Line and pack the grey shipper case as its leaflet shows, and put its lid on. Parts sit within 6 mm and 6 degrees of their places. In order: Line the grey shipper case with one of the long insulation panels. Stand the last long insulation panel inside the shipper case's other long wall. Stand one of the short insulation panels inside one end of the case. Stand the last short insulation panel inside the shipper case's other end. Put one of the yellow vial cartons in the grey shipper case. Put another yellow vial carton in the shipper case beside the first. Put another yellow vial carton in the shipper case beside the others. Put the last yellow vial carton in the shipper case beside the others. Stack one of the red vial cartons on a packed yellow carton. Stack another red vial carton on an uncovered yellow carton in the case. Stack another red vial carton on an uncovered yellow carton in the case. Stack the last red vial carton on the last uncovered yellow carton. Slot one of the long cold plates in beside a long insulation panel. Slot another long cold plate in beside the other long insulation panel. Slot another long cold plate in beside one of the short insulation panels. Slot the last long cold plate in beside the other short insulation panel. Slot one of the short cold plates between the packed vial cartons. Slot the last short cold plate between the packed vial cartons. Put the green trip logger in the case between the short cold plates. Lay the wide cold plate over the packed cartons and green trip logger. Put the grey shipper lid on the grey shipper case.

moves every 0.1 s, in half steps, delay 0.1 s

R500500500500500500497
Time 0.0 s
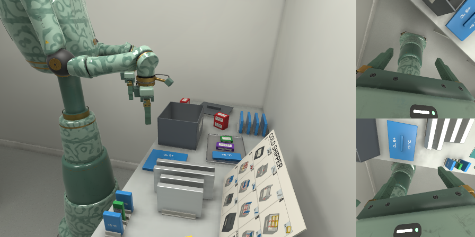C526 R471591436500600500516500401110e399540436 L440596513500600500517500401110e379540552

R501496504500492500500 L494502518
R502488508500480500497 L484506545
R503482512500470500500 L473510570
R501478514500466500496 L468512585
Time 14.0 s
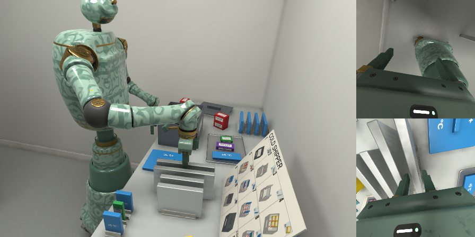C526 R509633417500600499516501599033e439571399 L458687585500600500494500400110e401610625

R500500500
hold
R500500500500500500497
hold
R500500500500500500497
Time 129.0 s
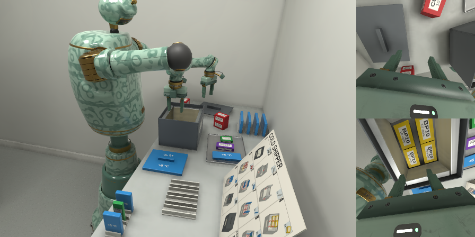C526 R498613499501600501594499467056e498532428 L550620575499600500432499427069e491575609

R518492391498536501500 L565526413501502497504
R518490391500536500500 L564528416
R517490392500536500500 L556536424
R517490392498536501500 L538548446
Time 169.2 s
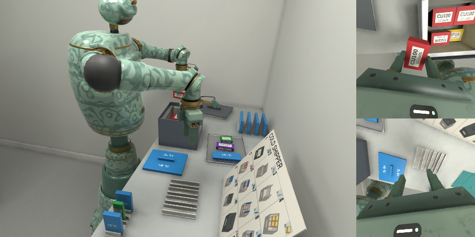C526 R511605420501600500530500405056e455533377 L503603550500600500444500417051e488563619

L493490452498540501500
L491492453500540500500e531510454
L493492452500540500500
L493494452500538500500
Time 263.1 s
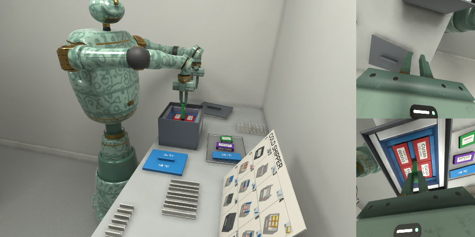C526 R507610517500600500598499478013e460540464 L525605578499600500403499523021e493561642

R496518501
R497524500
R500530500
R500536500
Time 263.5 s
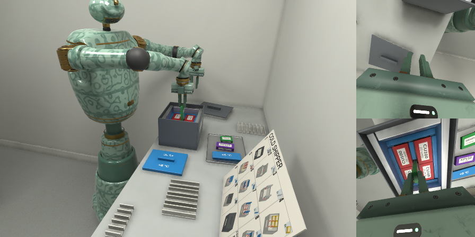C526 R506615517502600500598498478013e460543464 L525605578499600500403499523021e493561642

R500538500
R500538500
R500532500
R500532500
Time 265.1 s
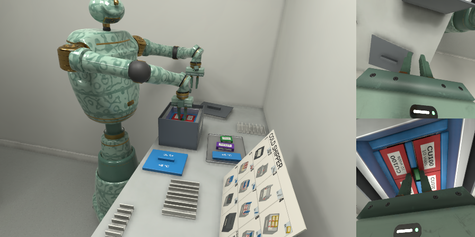C526 R506632517502600500598498478022e460554466 L525605578499600500403499523021e493561642

R500492500
R500482500
R500464500
R499440501
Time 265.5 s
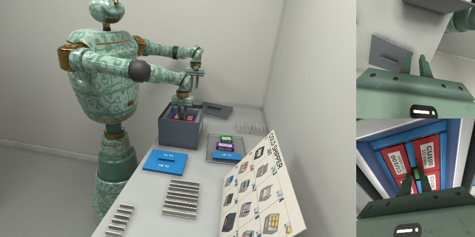C526 R506630517502600500598498478022e460552465 L525605578499600500403499523021e493561642

R497416497500498500500
R497400492499494501500
R493414479499484501500e493444479
R488442463499472501500e485462463
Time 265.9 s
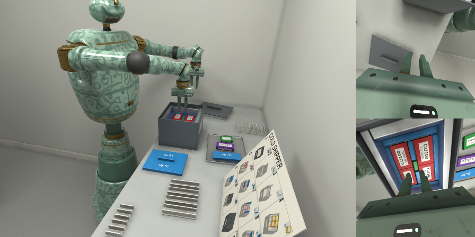C526 R506612516502600500598498481022e459540461 L525605578499600500403499523021e493561642

R485470449500464503503
R484488445500462503500
R482498447500462500500
R484500448500464500500
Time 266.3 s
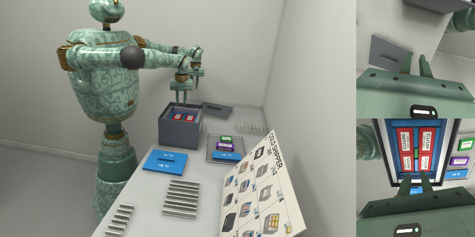C526 R503606506501600500600499507025e455539451 L525605578499600500403499523021e493561642

R484504448499462501503
R484508448499462501500
R484514445499462501500
R484516445499464501500
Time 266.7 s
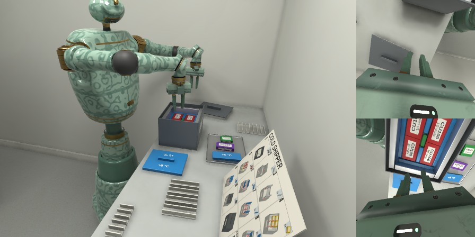C526 R500607495501600500594499534028e450542441 L525605578499600500403499523021e493561642

R484520448499462501500
R484524448500462500500
R484528448500462500504
R484532448500464500500
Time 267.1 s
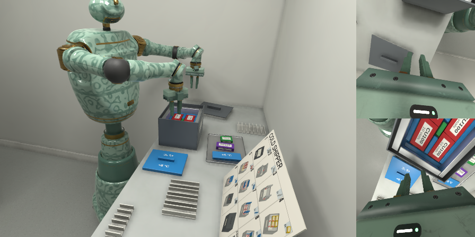C526 R497612483501600500581499558028e443548433 L525605578499600500403499523021e493561642

R484538448499464501500
R484542448499464501500
R484546448500462500503
R484552448500462500500
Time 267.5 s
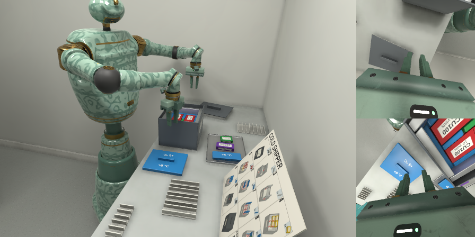C526 R493620472501600499563500578035e436556427 L525605578499600500403499523021e493561642

R484556448500462500500
R484560448500462500500
R485564449500464500500
R485574449500464500500
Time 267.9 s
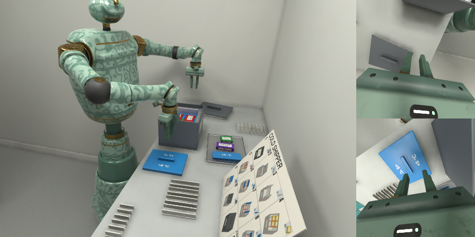C526 R490633461500600500539500592035e429564423 L525605578499600500403499523021e493561642

R487576459500470500503
R491570475500482500500
R496548490500492500500
R499522499
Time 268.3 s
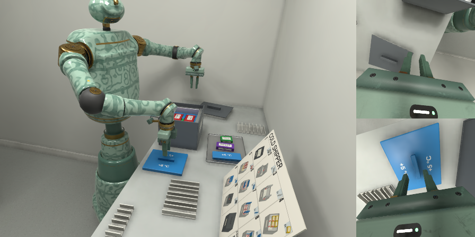C526 R488648454500600500522500598038e426572424 L525605578499600500403499523021e493561642

R500504500
hold
hold
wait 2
R500506506
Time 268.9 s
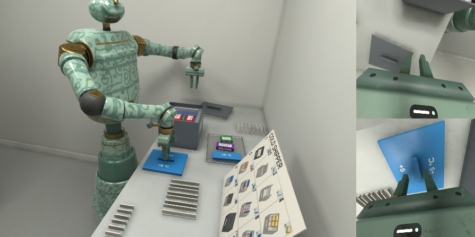C526 R488649454500600500522500598038e426573424 L525605578499600500403499523021e493561642

R500516511499498499500
R499522510
R499522504
R497518500
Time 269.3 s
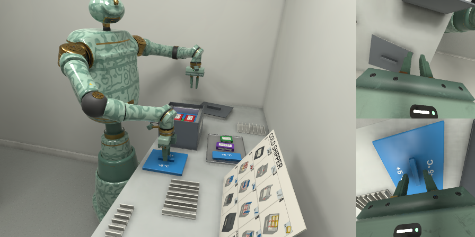C526 R488653455500600499521501598038e426575426 L525605578499600500403499523021e493561642

R499512499
R500506500
hold
hold
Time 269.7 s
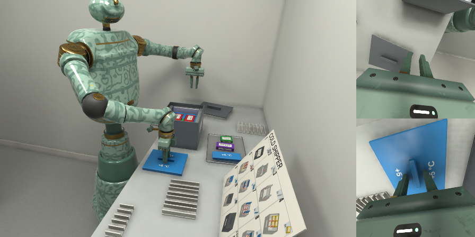C526 R488655455500600499521501598038e426576426 L525605578499600500403499523021e493561642

R499498501500500500492
hold
hold
R499500499500500500492
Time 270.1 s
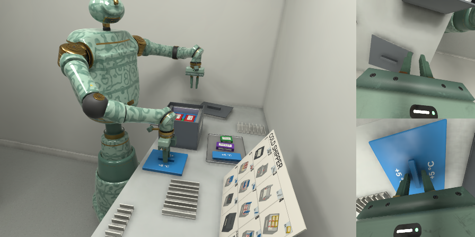C526 R488655455500600499521501598030e426576426 L525605578499600500403499523021e493561642

hold
R500500500500500500492
hold
R499498501500500500494
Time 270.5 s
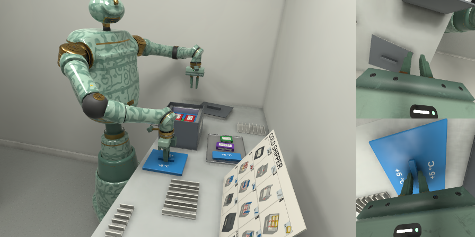C526 R488655455500600499521501598014e426576426 L525605578499600500403499523021e493561642

hold
R499498501500500500494
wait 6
R499472501
R499442501e503464483
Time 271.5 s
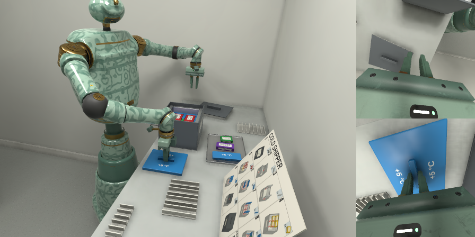C526 R488654456500600499521501598013e426575426 L525605578499600500403499523021e493561642

R501412499
R500392500
R501380499
R501382501500502500500
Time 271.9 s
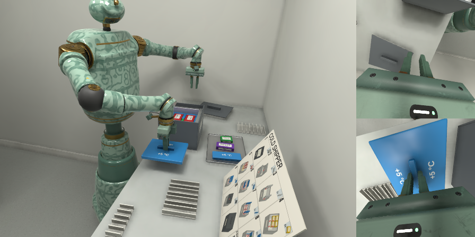C526 R488634456500600499521500598013e426564421 L525605578499600500403499523021e493561642

R504386510500508500500
R510392521500516500500
R518418536500526500500
R521446548500534500500
